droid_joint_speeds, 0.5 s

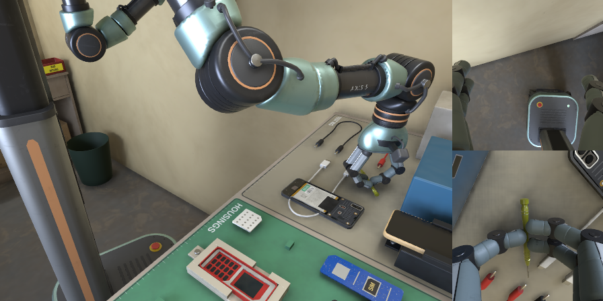R joints 12 32 74 31 -88 -156, 464 -465 8, 0 1 -100, -85 53 1, 0, tips 0 -10 130, 12 6 131, -12 7 131. L joints -4 2 129 1 -103 91, 440 242 160, 37 0 -93, 0 -100 0, 126, tips 0 75 145, 12 -74 147, -12 -74 147. Torso joints 794. Base. Camera -73 -733 398, 47 72 -51, 84 -54 0

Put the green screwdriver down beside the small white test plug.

[0.01, -0.02, -0.05, -0.02, 0.04, -0.02, 1.00, 0.000, 0.000, 0.000, 0.000, 0.000, 0.000, 0.000, 0.000, 0.000, 0.00, 0.00, 0.00, 0.00, 0.00, 0.00, 0.00, 0.000, 0.000, 0.000, 0.000, 0.000, 0.000, 0.000, 0.000, 0.000, 0.000, 0.000, 0.000, 0.000]
